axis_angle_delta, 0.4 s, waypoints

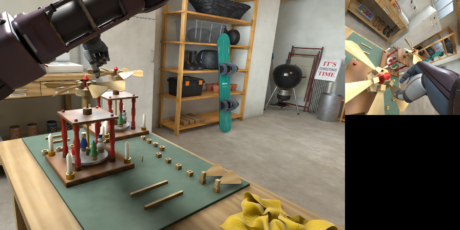R 470 -91 322, 15 -17 -97, 88 48 5, 11, tips 12 23 105, 13 56 106, 6 37 62, -8 34 55, -18 33 50. Base. Camera -209 -584 422, 91 32 -26, 34 -94 6

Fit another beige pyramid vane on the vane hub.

position: 1.1 -10.3 -1.7; rotation: 0.09 0.21 0.97 6.6; thumb: 0.0 0.0 0.0; index: 0.0 0.0 0.0; middle: 0.0 0.0 -0.1; little: 0.0 0.0 0.0
base: 0.0 0.0 0.0
